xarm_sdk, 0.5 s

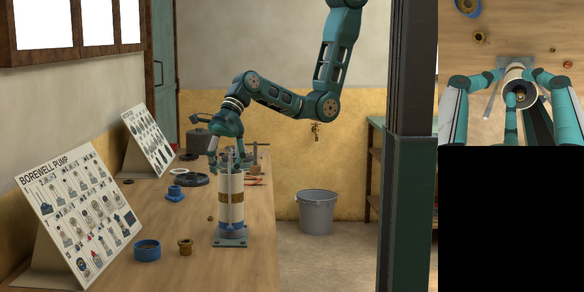R 446 223 214, 18 0 -98, -49 -87 -9, 42, tips 0 -28 152, 25 14 153, -27 15 153. Base. Camera 335 1666 565, 8 -98 -20, -100 -7 -2
arm.set_servo_cartesian([445.6, 223.2, 213.5, -175.0, -8.8, -29.9])
arm.set_gripper_position(240)
arm.move_thumb(0.0, -28.3, 152.4)
arm.move_index(24.7, 14.3, 152.7)
arm.move_middle(-26.6, 15.4, 153.2)
base.move(0.0, 0.0, 0.0)

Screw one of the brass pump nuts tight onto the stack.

arm.set_servo_cartesian([450.4, 196.1, 213.7, -174.9, -8.8, -29.9])
arm.set_gripper_position(229)
arm.move_thumb(0.0, -28.0, 152.4)
arm.move_index(24.7, 14.5, 152.6)
arm.move_middle(-24.6, 14.7, 152.7)
base.move(0.2, 0.0, 0.0)
